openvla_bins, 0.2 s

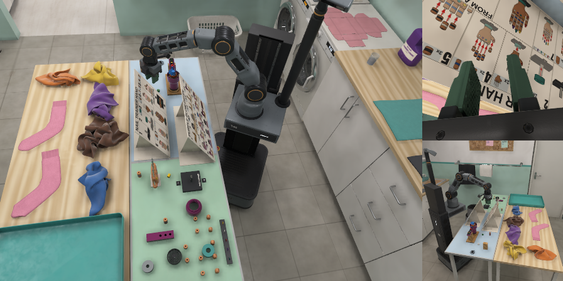R -298 -317 1444, -9 56 82, 79 54 -28, 32. Base. Camera 1347, 7 -56 -83

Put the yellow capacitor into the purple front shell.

128 127 128 128 128 128 86 160 127 120
